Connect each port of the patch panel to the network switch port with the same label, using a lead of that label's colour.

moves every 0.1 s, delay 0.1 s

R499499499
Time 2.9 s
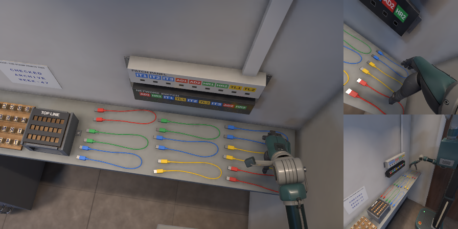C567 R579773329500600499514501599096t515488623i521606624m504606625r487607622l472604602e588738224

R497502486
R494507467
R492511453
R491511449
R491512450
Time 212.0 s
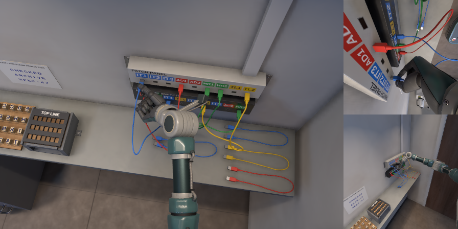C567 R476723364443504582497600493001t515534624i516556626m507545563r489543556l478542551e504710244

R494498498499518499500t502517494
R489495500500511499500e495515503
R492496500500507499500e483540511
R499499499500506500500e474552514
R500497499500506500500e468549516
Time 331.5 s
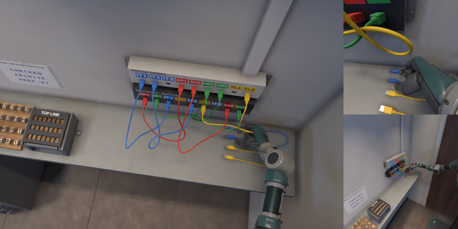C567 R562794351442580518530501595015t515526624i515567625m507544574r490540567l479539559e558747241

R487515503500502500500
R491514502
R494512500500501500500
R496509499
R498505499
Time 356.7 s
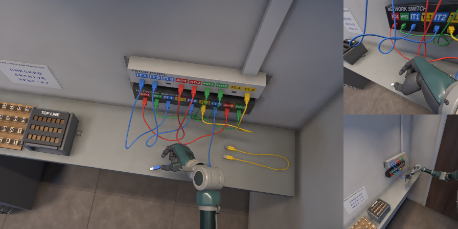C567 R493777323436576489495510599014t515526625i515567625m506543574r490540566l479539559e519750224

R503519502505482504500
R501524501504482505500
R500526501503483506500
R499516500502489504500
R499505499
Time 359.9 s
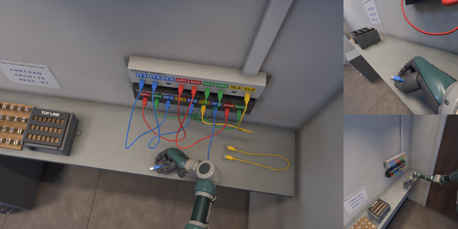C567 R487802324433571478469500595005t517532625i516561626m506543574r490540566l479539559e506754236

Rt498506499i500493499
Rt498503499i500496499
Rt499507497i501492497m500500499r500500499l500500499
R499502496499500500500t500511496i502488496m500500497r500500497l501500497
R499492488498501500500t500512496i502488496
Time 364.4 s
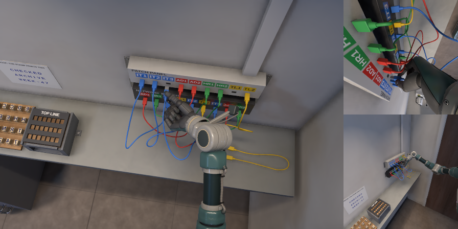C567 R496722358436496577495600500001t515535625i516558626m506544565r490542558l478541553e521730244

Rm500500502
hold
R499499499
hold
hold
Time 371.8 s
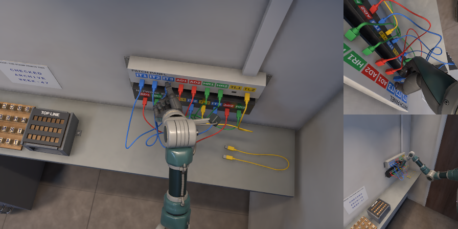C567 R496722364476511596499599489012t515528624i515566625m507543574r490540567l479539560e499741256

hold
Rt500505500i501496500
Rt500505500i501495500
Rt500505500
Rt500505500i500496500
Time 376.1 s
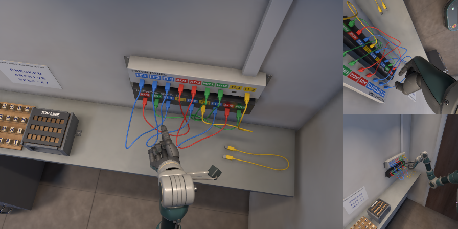C567 R494718328476511596499599489010t515529624i515564626m506543574r490540566l479539560e492757245

R499498498
R499498498
hold
hold
R499500499 B500499500
B500494500
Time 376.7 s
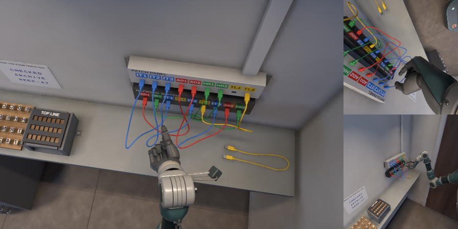C567 R494718328476511596499599489010t515529624i515564626m506543574r490540566l479539560e492757245

B500485500
B500475500
B500466500
B500459501
B500454501
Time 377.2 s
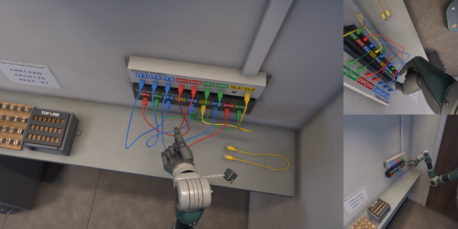C567 R508718326476511596499599489010t515529624i515564626m506543574r490540566l479539560e506757243

B500451501
B500451500
B499454500
B499460500
B500467501
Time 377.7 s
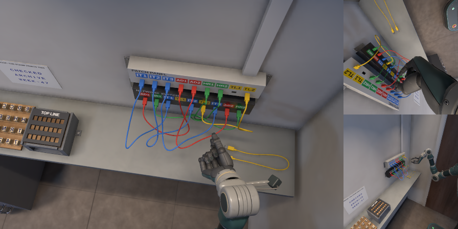C567 R533718322476511596498599489010t515529624i515564626m506543574r490540566l479539560e531757239

B500475501
R497499500 B500484500
hold
hold
hold
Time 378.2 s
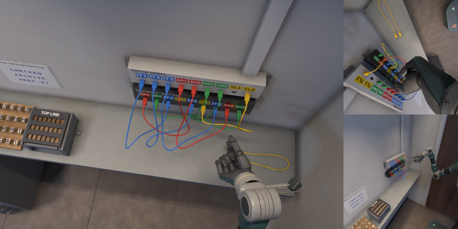C567 R539718321476511596499599489010t515529624i515564626m506543574r490540566l479539560e538757238

hold
hold
hold
hold
hold
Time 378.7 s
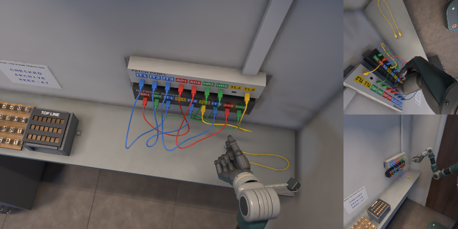C567 R540718321476511596499599489010t515529624i515564626m506543574r490540566l479539560e538757238

R499500498501499499500t500499500i500501500
R502507494503495495500t500497500i500503500
R505514489505490490500
R506517486507488487500
R506517486507487487500
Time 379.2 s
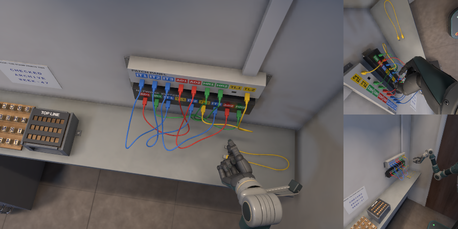C567 R541723317465508593512599496014t515526624i515567626m506543574r490540566l479539560e541761230

R505517487507487487500
R506517488507487487500
R506518488507487488500
R506517487507487488500
R506518488507487487500
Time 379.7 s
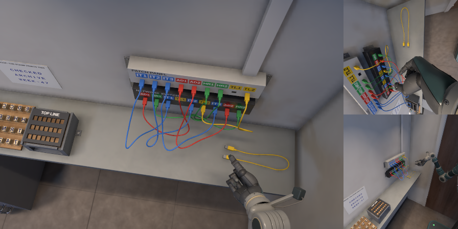C567 R544733311445507583532594514014t515526624i515567626m506543574r490540566l479539560e545767214

R506518490507488487500
R506519492506488487500
R505519493506487487500
R506519494507487487500
R506520495507488488500
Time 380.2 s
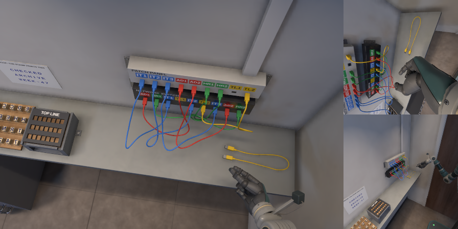C567 R547743306429512569547581535014t515526624i515567626m506543574r490540566l479539560e548768201

R506521497507488487500
R506521498507487487500
R506522500507487487500
R506523501507487487500
R505524503507487487500
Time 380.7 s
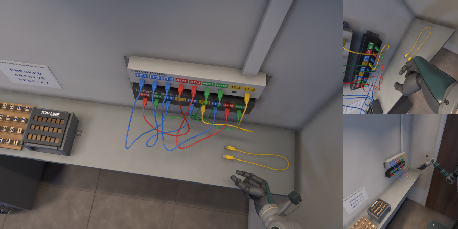C567 R551756305418522553553563556014t515526624i515567626m506543574r490540566l479539560e550768196

R506523504507488487500
R506523505507488487500
R506524505506487487500
R505524506506487487500
R505524506507488487500
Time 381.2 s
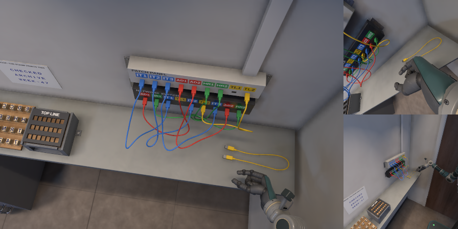C567 R554769308414536536549543576014t515526624i515567626m506543574r490540566l479539560e552766198

R505524505507488487500
R505524505507487487500
R506523507507487487500
R505522510507488487500
R505521514507488487500
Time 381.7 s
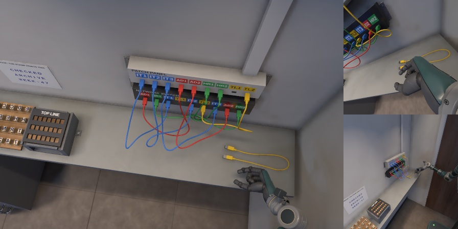C567 R558783311417551522537522590014t515526624i515567626m506543574r490540566l479539560e554764204

R504520518507487487500
R504517525507488487500
R504514532506489488500
R504512536506489488500
R503510534505490489500
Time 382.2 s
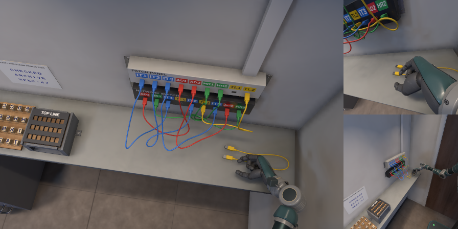C567 R561793326426566511518504598014t515526624i515567626m506543574r490540566l479539560e554756225

R500505520503494493500
R499501506
hold
hold
hold
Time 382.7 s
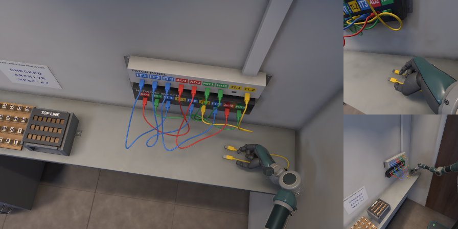C567 R562794331430571509513501599014t515526624i515567626m506543574r490540566l479539560e553751233

R499499499
R498499499
hold
R498499499
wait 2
R492504500501502500500
R485510501501504500500
R485513501500504500500
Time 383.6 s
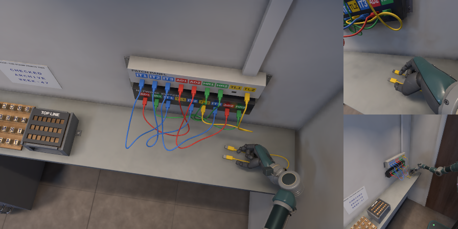C567 R560796332430570511515500599014t515526624i515567626m506543574r490540566l479539560e551754231

R490512501500503499500
R493511500
R495510499500501500500
R498505499
hold
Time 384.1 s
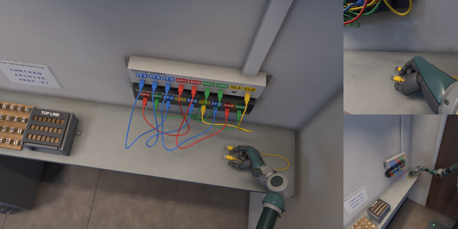C567 R556802333430570514519500598014t516526624i515567626m506543574r490540566l479539560e548756231

hold
Rt499503500i500497500
Rt499505500i500495500
Ri500494500
Rt499504500i500494500
Rt499504500i500494500
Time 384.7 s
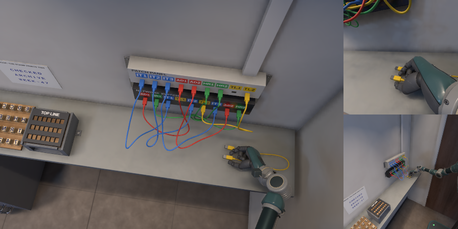C567 R556802333430570514519500598008t516530624i516562626m506543574r490540566l479539560e548756231

Rt499504500i501494500
Rt499504500i501493500
Rt499503499i500495498
Rt500508497i502491496m500500498r500500498l500500498
Rt500514495i502486494m500500497r500500497
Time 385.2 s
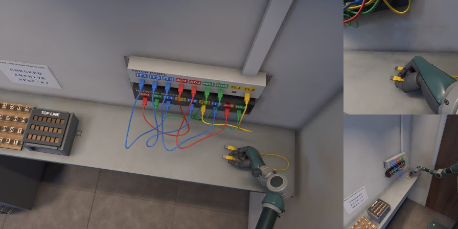C567 R556802333430570514519500598003t516532625i516557626m506543574r490540566l479539560e548756231

Rt500515495m500500497r500500497l501500497
Ri502486495m500500497r500500497
Rm500500497r500500497l501500498
Rm500500497r500500497l500500498
Rm500500497r500500497l500500498
hold
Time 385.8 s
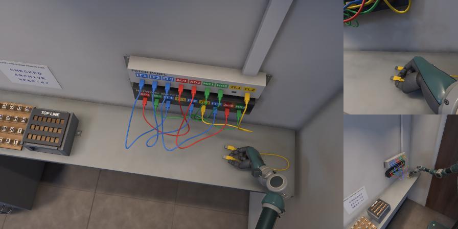C567 R556802333430571513519500598002t516533624i516557626m506544568r490540560l479539555e548756231

R499498498m500500497r500501497l500501498
R503488493
R509476485t500512497i502488496m500500497l500501498
R515466476t501508498i501493497r499501499
R517462470t501507498m500501498l500501499
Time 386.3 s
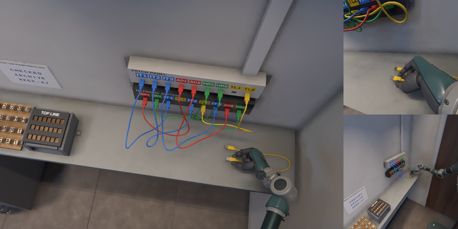C567 R560794327431571514519500598003t515533624i516557626m506544564r490541557l479541552e552757224

R514457474500499500500t501509497i501492497r500502499
R508452481t501510497i502490497
R501448489500498501500t501511497i502488497
R497446493500498501500t501512496i502487495
R495446496500498500500t501514496i502485495r499501499
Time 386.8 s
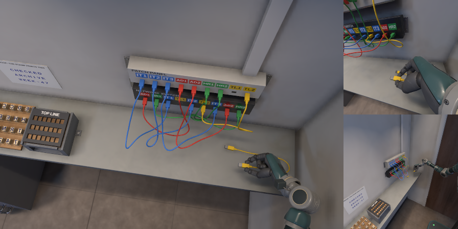C567 R564769318430571512518500598003t516533624i516557626m506545563r490543556l478541551e561754215

R495446496500498500500t502514496
R495446496500498500500
R495446496500498500500
R494446496500498500500
R494446496500498500500t501512496i502488495
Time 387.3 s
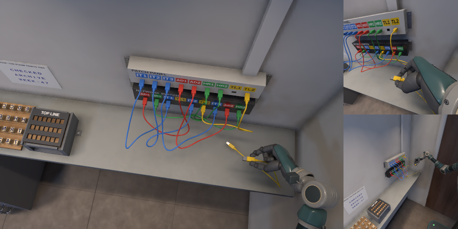C567 R562741317430571510515500599002t516533624i516557626m506545563r490543556l478541551e567745219

R494446496500498501500t501510497i502489496
R494446497500498501500t501509498i502491497l500500499
R494446497500498500500t501506499i501494498l500501500
R492446496500498500500t501506498m500500501r500499501l500500501
R485449497
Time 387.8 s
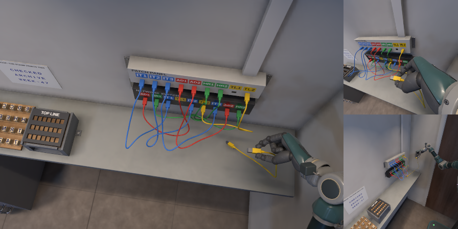C567 R559712315430571507511501599003t516533624i516557626m506545563r490543556l478542551e571732228

R476455499501499500500m500500502r500499502l501499501
R463467502
R453480503500499500500
R447489505t501507498i501492497
R449495505t501509498i501491497m500500499r500501499
